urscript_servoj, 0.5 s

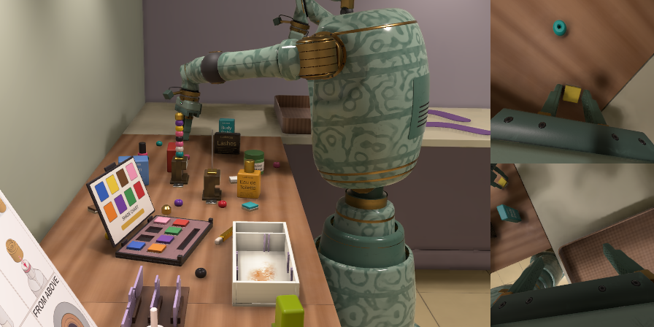R joints 84 68 -46 133 142 -131 90, 409 -281 239, 25 9 -96, 34 -94 0, 110. L joints 92 1 -96 49 107 -98 135, 629 57 18, 10 14 -99, 82 -57 0, 38. Torso joints 255. Base. Camera -485 1662 499, 46 -84 -28, -88 -48 2
servoj([1.4703, 1.1881, -0.8003, 2.3254, 2.4715, -2.2839, 1.5718]) # right
rq_move(0) # right
servoj([1.6062, 0.0222, -1.6784, 0.8531, 1.8730, -1.7075, 2.3527]) # left
rq_move(167) # left
set_torso([0.255])
set_base([0.000, 0.000, 0.0000])

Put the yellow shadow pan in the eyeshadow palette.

servoj([1.6492, 0.0420, -1.6627, 0.9011, 1.9170, -1.7651, 2.3911]) # left
rq_move(202) # left
set_base([0.000, 0.000, -0.0001])
